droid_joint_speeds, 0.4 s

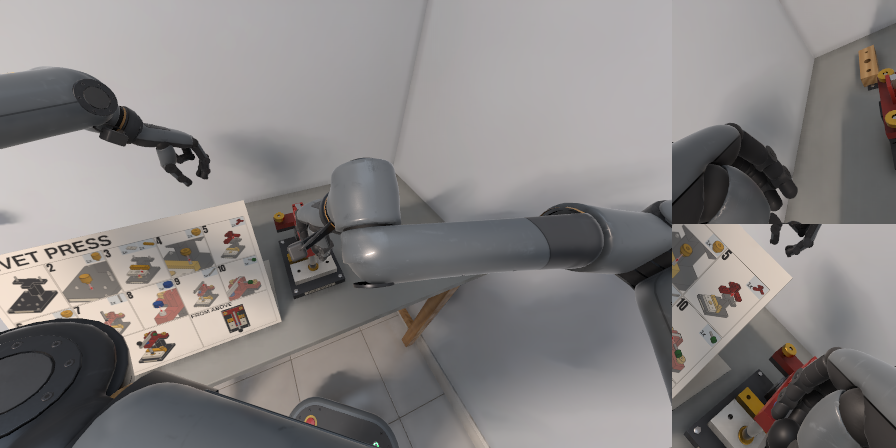R joints 82 41 -70 135 56 -75 67, 386 122 981, 1 0 -100, 68 73 0, 28, tips 17 25 123, 25 68 124, 6 72 125, -13 40 58. L joints 72 124 -70 118 119 -49 -10, 482 450 1031, 0 0 -100, -94 33 0, 19, tips 17 -29 123, 25 -65 124, 6 -65 125, -13 -40 66. Torso joints 578. Base. Head 14 46. Camera 128 19 1334, 67 17 -72, 24 -97 0

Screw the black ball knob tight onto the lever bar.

[-0.06, 0.15, 0.14, -0.16, 0.69, 0.54, -1.40, 0.61, 0.001, -0.009, 0.000, 0.003, 0.011, 0.000, 0.000, 0.004, -0.001, 0.000, 0.000, 0.017, 0.00, 0.00, 0.00, 0.00, 0.00, 0.00, 0.00, 0.80, 0.000, 0.000, 0.000, 0.000, 0.000, 0.000, 0.000, 0.000, 0.000, 0.000, 0.000, 0.000, 0.002, 0.000, 0.000, 0.000, 0.00, 0.00]
